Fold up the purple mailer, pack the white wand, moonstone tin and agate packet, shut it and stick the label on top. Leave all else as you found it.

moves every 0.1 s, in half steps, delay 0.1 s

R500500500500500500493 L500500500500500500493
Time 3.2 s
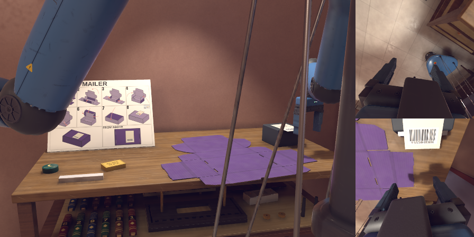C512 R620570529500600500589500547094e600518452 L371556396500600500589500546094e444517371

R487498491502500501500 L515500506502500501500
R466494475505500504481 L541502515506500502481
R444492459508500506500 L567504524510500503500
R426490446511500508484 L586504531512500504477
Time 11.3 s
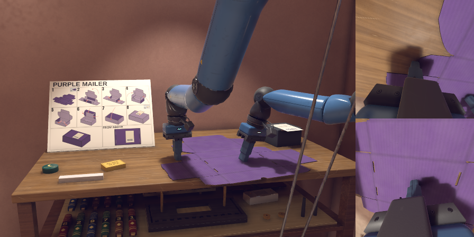C512 R558591512473596506581519555000e624529447 L500592519501600500595499530000e521518444

L509472509
L513466509501500498500
L515468511
L498484506
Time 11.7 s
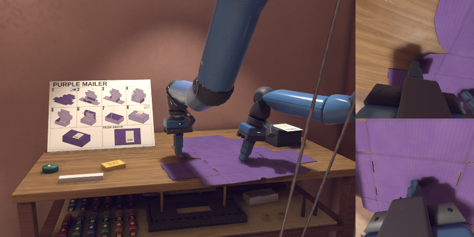C512 R558591512474596506582519555000e624529447 L501586519501600501595499530000e522518443

L480504500
L476532499
L484552501
L504538505
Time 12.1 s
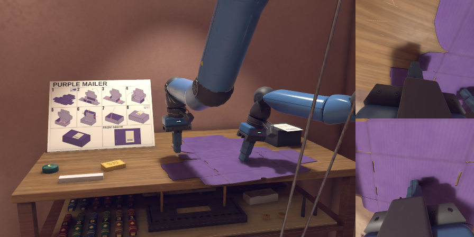C512 R558591512473596506581519555000e624530448 L500587519501600501595498530000e521518443

L517512510
L522488511505500496500
L523470512510500490500
R495530496 L534466518518502486500
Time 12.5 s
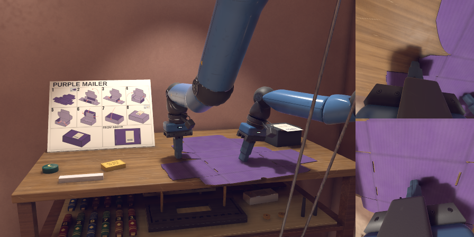C512 R558591512473596506582519555000e624529448 L501590519502600503595498530000e522519443

L549468521523504485500
L562472523526504484500
L571482522525504483500
L564490524518502486500
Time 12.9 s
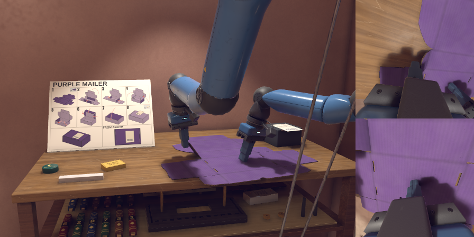C512 R558591512474596507582518555000e624529447 L510581522511598519595484527000e525523435

L562502523508502489500
L555522520503502492500
L546536519
L535546516
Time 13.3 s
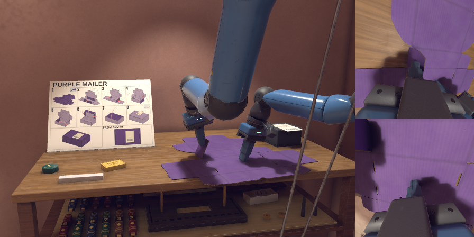C512 R558591512473596506581519555000e624530447 L524581526518594527594475524000e528525433

L525546513
L511530508
L499506504
L489474502502500501500
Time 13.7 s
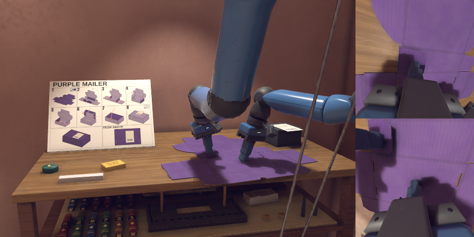C512 R558591512473596506581519555000e624530447 L530589528519594527594475524000e530524434

L478448499504500501500
L469438495509500501500
L465440490512502504500
L471444479515506506500
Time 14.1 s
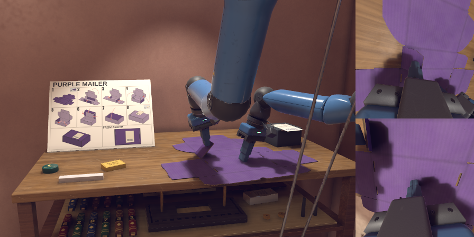C512 R558591512473596506581519555000e624530447 L526579527518593531594475523000e529526431

L480452466514512508500
L496474448509520511500
L507496436502528514500
L515508432499532514500
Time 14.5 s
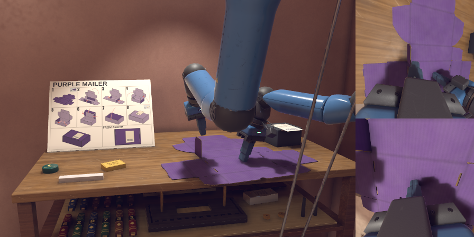C512 R558591512473596506581519555000e624530447 L523568518515591539597479511000e530529419

L517512436498532513500
L517516440493534512500
L517518443492534511500
L516518445492532511500
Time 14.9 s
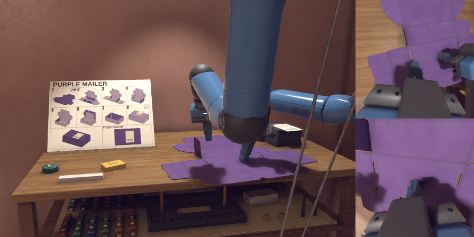C512 R558591512473596506581519555000e624530447 L527569502514593534599490487000e533532407

L517518446492532511500
L519518447492534511500
L519518450493534510500
L523520455493532510500
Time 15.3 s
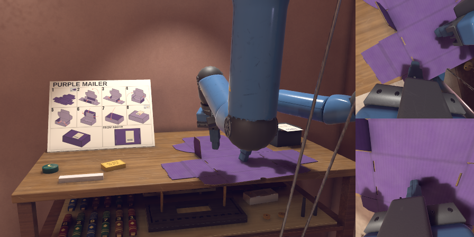C512 R558591512473596506581519555000e624530447 L532572489513596526593498462000e535532398

L528520458493532510500
L528520461493534510500
L530518465494534508500
L534518468492534507500
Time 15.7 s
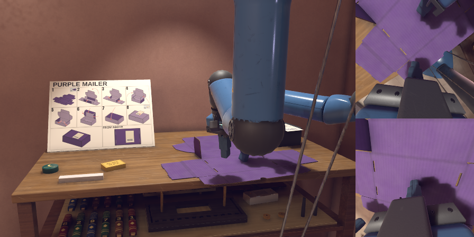C512 R558591512473596506581519555000e624530447 L538576479510598518580502440000e536532390

L534520468492534507500
L534522470492534507500
L534524473492534507500
L537528480494534505500
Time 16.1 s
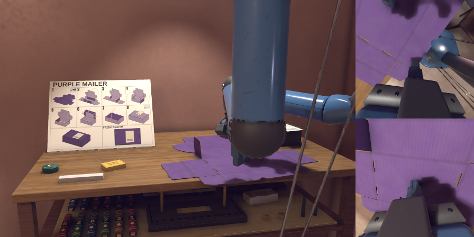C512 R558591512473596506581519555000e624530447 L547580471508599511561504421000e534532386

L539532487496534505500
L539536494496534505500
L537536500495532504500
L522522504496520502500
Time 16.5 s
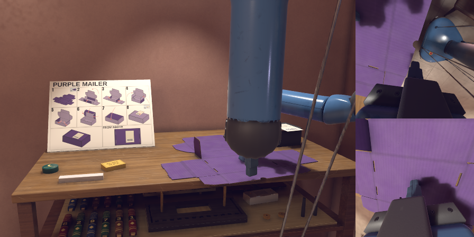C512 R558591512473596506581519555000e624530447 L555586466505600506541503409000e533532386

L505508504
hold
hold
hold
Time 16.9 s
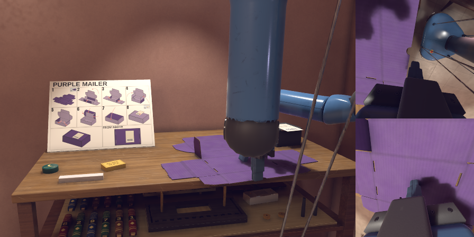C512 R558591512473596506581519555000e624530447 L559590466504600504530502405000e533532388

hold
L495502506
hold
hold
hold
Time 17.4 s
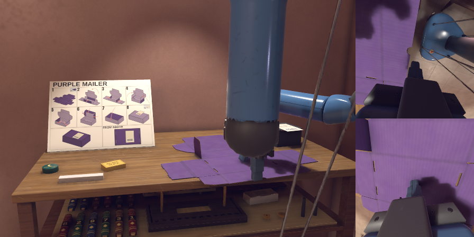C512 R558591512473596506581519555000e624530447 L559590466504600504530502405000e533532388

R499530494 L495512506498502499500
R501532491 L492520507
L492516514500502500500
L493506520
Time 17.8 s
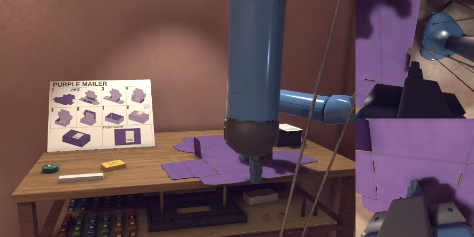C512 R558591512473596507581519555000e624530447 L558592467505600503529502404000e533532389

L494500518
L493498517
L493484520
L492470521
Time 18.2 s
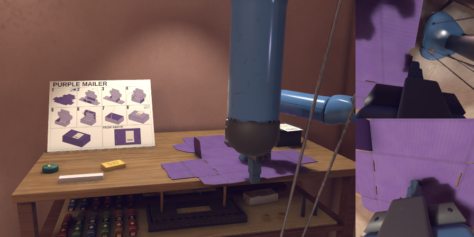C512 R558591512472596507581519555000e624530447 L558592468505600502528500404000e534532390

L494464525
L495464524
L500478507
L505498489
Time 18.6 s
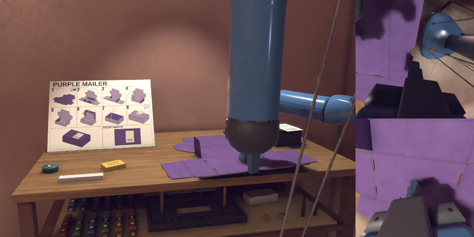C512 R558591512472596508581519555000e624530447 L557585470505600502529501404000e534532392

L505528484
L501548491
R503532492 L497536508
L492510524503500500500
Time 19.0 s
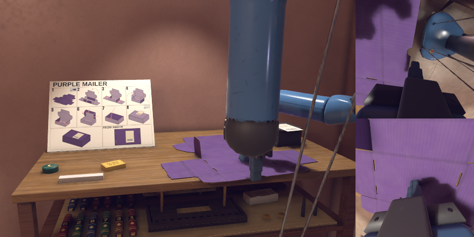C512 R558591512472596507581519555000e624530447 L558591467504600503528502404000e533532389

L492484528513500499500
L489466532523500499500
L484462538530500497500
L481468546534500495500
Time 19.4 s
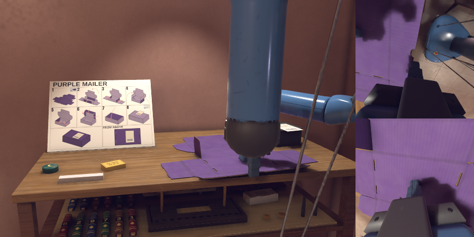C512 R558591512472596507581519555000e624530447 L557588470505599511528509404000e533532387

L474470553532500494500
L467470558526502494500
L461478563518500493500
L460486562509500491500
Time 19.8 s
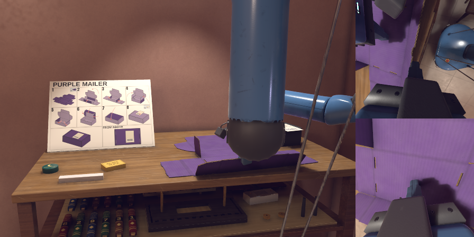C512 R557591512472596508581519555000e624530447 L552580479511594532526528408000e533531382

L462496559500502490500
L466504557493502490500
L469514552490500493500
L476522547491498496500
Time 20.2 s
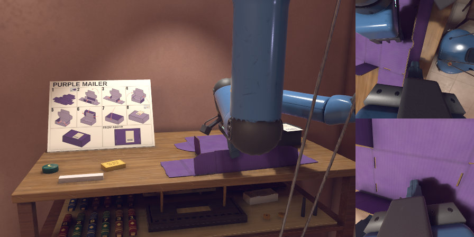C512 R557591512472596507581520555000e624530447 L546579490520593530527524407000e535532392

L483516530
L490504507498498499500
L491490479498486499500
L490482453494472498500
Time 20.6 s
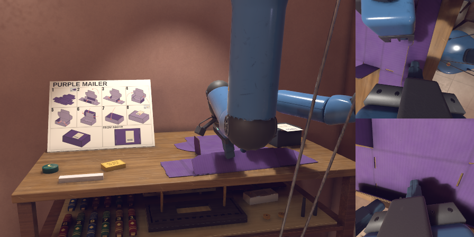C512 R557591512472596507581520555000e624530447 L543581494522594527530520407000e535532399

L487490441488468496500
L480504439486468495500
L473518443485468497500
L468524449484468495500
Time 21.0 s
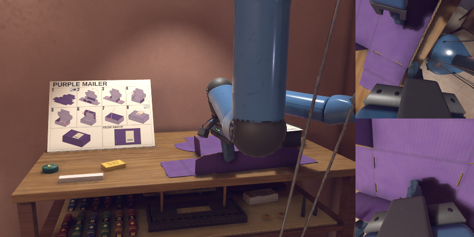C512 R557591512472596507581520555000e624530447 L540580480518595524552512415000e536532389

L456522458482468497500
L445516467483470500500
L437504488486476499500
L437494516488482499500
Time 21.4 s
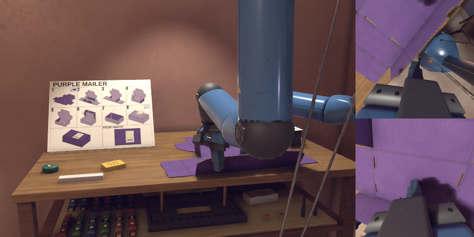C512 R557591512472596507581520555000e624530447 L530584471515597516570501429000e538531384

L457484545493490500500
L482478566
L511478573
L537482564
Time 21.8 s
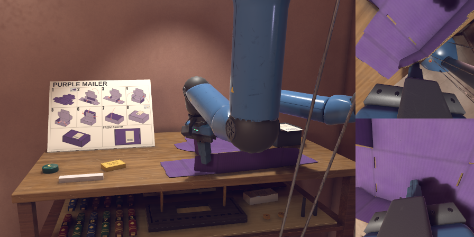C512 R557591512472596507581520555000e624530447 L523580481515598513575498433000e536532396

L560490544
L572500523
L569508501
L557514487
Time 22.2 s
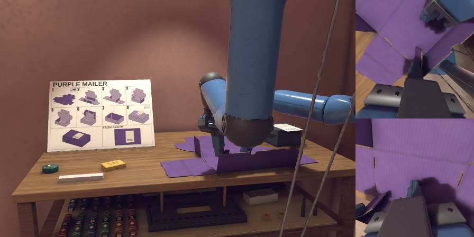C512 R557591512472596507581520555000e624530447 L536578489514598513574498433000e535532403

L531510491
L504502501501500498500
L475492514509500501500
L452480525514500505500
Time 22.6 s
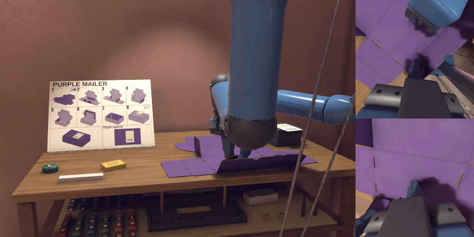C512 R557591512472596507581520555000e624530447 L541579487514598515574499433000e535532400

L443470517516500505500
R504530491 L443462503516500505500
R506514492 L455454490515504506500
R506492495497502498500 L474452488511510505500
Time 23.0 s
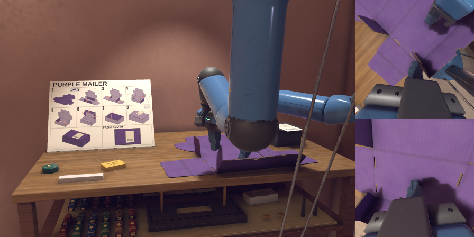C512 R557591512472596507581520555000e624530447 L529572489511596527574511434000e535532397

R514464505498508499500 L502470511504518508500
R526440519500514500500 L526492536499528509500
R551446532500522497500 L537502547496532509500
R571462545499530494500 L540506547496532509500
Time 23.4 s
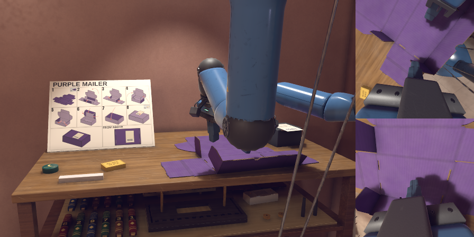C512 R562582514474596508586519548000e625530446 L531566493510596528561516422000e535532399

R577478554496528492500 L544518545493532510500
R577488561495520489500 L546530541491530509500
R572498570495512486500 L548542535490528507500
R567508574495506486500 L548550530490524507500
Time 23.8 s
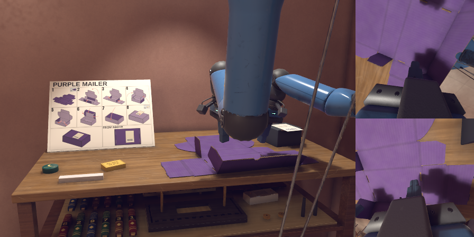C512 R579578527482598510594514531000e627529450 L541571502509598520540515409000e535531411

R566514573493502485500 L535556523492516504500
R559520568493500485500 L521560513496510502500
R544532555493500485500 L509562504
R529542538492502487500 L503558500
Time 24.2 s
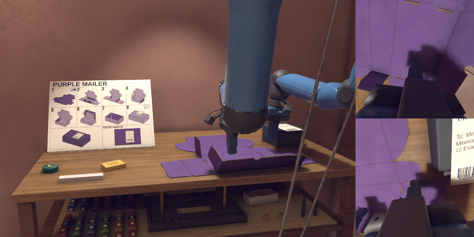C512 R591581541491599505595507529000e625525464 L547582507507599513529511405000e537530419

R517540525494502491500 L498550499500500500500
R507530515496500495500 L500540500
R502514507 L500526500
R499506504
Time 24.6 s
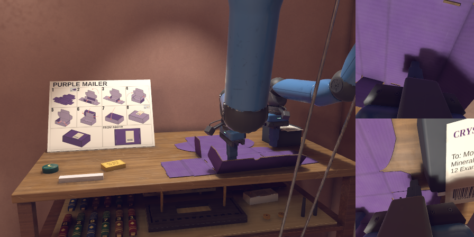C512 R596589547498600500596502529000e623520473 L548591507507599514528511405000e537529420

hold
hold
hold
hold
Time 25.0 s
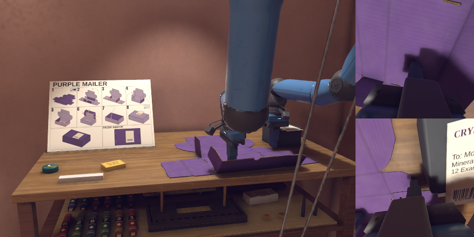C512 R596589547498600500596501529000e623520473 L548591507506599514528511405000e537529420

R498504506
R499504509
R500504510
R500504507
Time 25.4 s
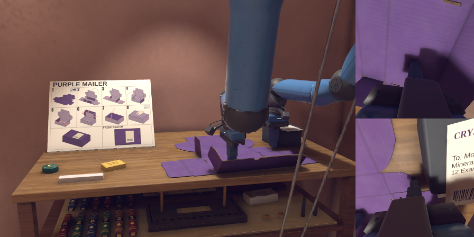C512 R596589548498600500596501529000e623520474 L548591507506599514528511405000e537529420

hold
hold
R502514501498504499500 L501526498
R503522500498510499500 L504528498
R494516501
